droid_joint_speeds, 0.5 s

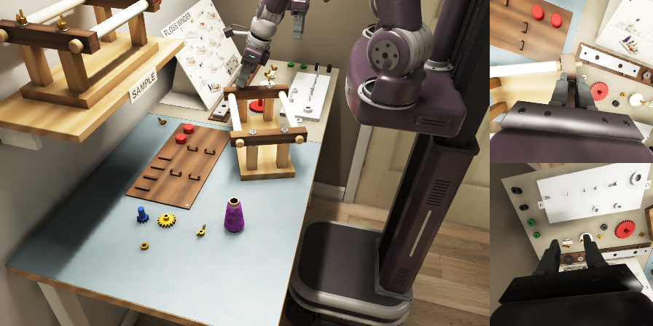R joints 30 -4 53 94 -1 37 -29, 338 -348 199, -1 0 -100, 1 100 0, 45. L joints -33 21 37 91 -42 19 -102, 455 -8 160, 34 3 -94, 11 -99 1, 19. Torso joints 747. Base. Camera 177 1026 700, 19 -76 -63, -97 -26 1

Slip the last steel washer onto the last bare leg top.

[0.00, 0.00, 0.00, 0.00, 0.00, 0.00, 0.00, 0.52, 0.00, 0.02, 0.05, -0.04, -0.07, -0.02, 0.07, 1.00, 0.000, 0.000, 0.000, 0.000]
